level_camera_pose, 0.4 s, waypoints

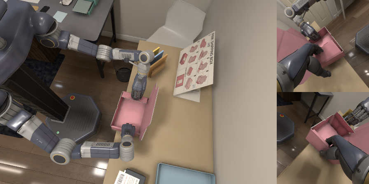R -12 940 158, 0 100 0, 2 0 100, 3, tips 16 50 123, 21 69 125, 4 66 123, -12 62 120, -28 68 109. L 45 850 408, 0 100 6, 27 -6 96, 84, tips 15 3 124, 21 -95 125, 4 -97 125, -13 -97 122, -28 -96 107. Base. Camera 1753, 6 91 42, 100 -7 0
R497735289500600500502500600003t500500500i500500500m500500500r500500500l500500500 L511712352500600506527494596084t500500500i500500500m500500500r500500500l500500500 B500500500

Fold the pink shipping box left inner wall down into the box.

R497735289500600500502500600000t499527484i499477492m500492497r500497499 L511713351502600507528493596083t500498500m500502501r500502500l500501501
